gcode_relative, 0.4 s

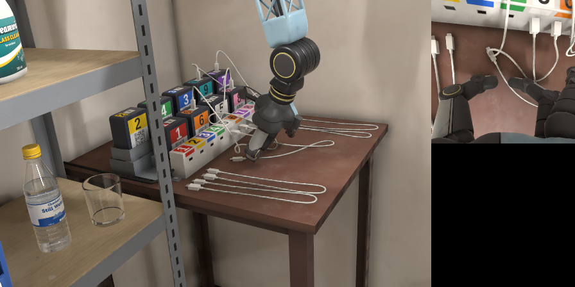R 583 -167 24, 41 -19 -89, -15 -98 14, 18, tips 0 -22 158, 30 124 157, 0 20 160, -30 119 162. Base. Camera 191 822 484, 43 -82 -37, -90 -43 -9

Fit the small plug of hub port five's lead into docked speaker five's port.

G91 G1 X27.8 Y8.4 Z-5.8 A-0.8 B0.0 C-0.3 S24.3
M100 (thumb) 0.0 -1.0 0.0
M100 (middle) 0.0 1.0 0.0
M100 (ring) 0.0 2.6 -1.9
